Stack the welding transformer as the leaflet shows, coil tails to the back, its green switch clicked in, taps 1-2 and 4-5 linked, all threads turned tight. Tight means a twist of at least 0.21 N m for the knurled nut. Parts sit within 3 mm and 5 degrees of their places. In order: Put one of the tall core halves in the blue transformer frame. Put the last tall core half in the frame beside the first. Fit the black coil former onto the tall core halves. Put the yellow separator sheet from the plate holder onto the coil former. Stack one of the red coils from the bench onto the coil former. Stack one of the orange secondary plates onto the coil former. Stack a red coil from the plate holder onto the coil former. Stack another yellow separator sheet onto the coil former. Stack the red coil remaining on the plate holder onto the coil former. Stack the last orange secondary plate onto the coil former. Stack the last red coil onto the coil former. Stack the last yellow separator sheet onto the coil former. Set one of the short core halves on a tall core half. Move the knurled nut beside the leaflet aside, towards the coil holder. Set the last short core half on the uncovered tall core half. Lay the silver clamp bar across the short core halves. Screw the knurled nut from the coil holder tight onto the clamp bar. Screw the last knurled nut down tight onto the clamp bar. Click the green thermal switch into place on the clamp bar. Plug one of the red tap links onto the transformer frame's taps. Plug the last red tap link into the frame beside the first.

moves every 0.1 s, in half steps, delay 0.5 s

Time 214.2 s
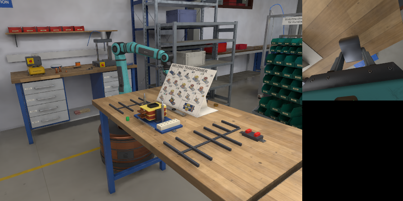C518 R527608687500600500493500600050

R403470434498596502500
R408470430498596502500
R415470425498596502500
R426470418500596500500
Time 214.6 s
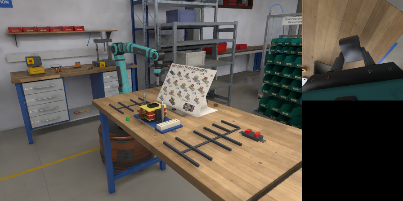C518 R510604677500600500547499588050

R437468412500598500500
R448466405500598502500
R462466394498596502500
R476466384498596502500
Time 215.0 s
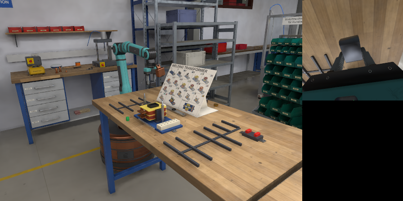C518 R495600666500600500587500550050

R490466373498596500500
R503464366500596500500
R512464360500596500500
R517462357500596500500
